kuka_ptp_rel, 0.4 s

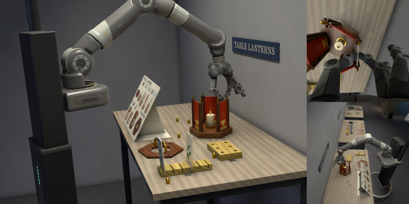R joints 6 48 -9 77 -5 57 -21, 735 -136 179, 11 -1 -99, 97 -21 11, 0, tips 0 -12 175, 30 94 176, 0 8 178, -30 95 177. Torso joints 851. Base. Camera -483 -1592 614, 48 85 -23, 86 -50 -6

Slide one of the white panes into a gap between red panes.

PTP_REL {A1 0.01, A2 0.49, A3 0.08, A4 0.04, A5 0.25, A6 -0.64, A7 0.19}
SET_thumb({thumb_x 0.0, thumb_y -7.7, thumb_z 3.1})
SET_middle({middle_x 0.0, middle_y 10.6, middle_z 5.0})
